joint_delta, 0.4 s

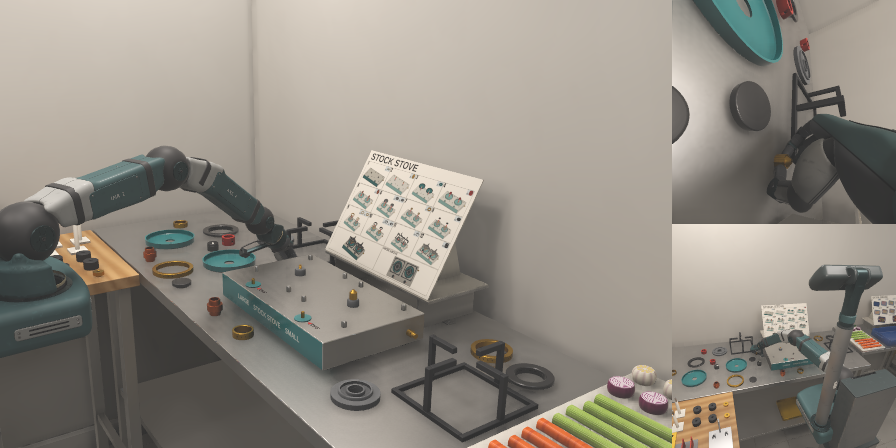R joints -19 73 55 7 -41, 801 239 1, 36 -30 -88, 63 77 0, 5, tips 18 31 106, 18 59 107, 6 43 72. Torso joints 684. Base. Camera -192 -1277 695, 57 77 -29, 80 -59 1

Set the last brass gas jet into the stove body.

R500457527516500495t500505498i501495498m500500496 B500500500
